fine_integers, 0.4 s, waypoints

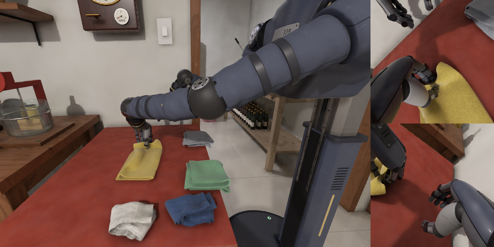R 509 -250 894, 0 0 -100, 99 -14 0, 42, tips 15 18 124, 21 75 125, 4 75 125, -12 76 122, -28 77 110. L 575 -115 816, 1 3 -100, 2 100 3, 7, tips 16 -41 121, 21 -64 125, 5 -63 124, -13 -59 122, -27 -61 109. Base. Camera 417 548 1161, -1 -94 -35, -100 2 -3
50851,-25024,89379,23713,20589,22,4188,1460,1827,12398,2098,7528,12531,414,7502,12499,-1248,7572,12157,-2767,7735,10956,57526,-11470,81580,309,31352,454,717,1638,-4096,12111,2101,-6359,12480,451,-6266,12416,-1255,-5940,12150,-2740,-6145,10905,0,0,0

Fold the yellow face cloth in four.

50961,-24990,89315,23716,20593,9,4211,1471,1808,12399,2096,7519,12526,411,7508,12495,-1245,7600,12164,-2762,7753,10955,57590,-10890,81267,293,31377,507,0,1721,-5017,11783,2005,-5225,12163,434,-5760,12311,-1255,-5862,12147,-2741,-5983,10904,-1,-2,1
